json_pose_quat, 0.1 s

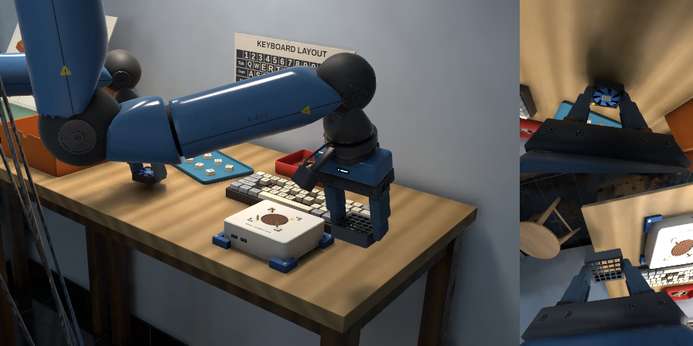R 453 -337 106, 30 10 -95, -31 95 0, 58. L 359 171 34, 28 13 -95, -44 90 0, 49. Base. Camera -134 -934 491, 53 77 -36, 83 -56 3
{"right": {"position": [0.453, -0.337, 0.106], "rotation": [0.157, -0.154, 0.975, 0.024], "gripper": 0.058}, "left": {"position": [0.359, 0.171, 0.034], "rotation": [0.152, -0.224, 0.962, 0.034], "gripper": 0.049}, "base": [0.000, 0.000, 0.000]}

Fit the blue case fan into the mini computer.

{"right": {"gripper": 0.043}, "left": {"position": [0.363, 0.152, 0.069], "rotation": [0.153, -0.213, 0.964, 0.032], "gripper": 0.035}}
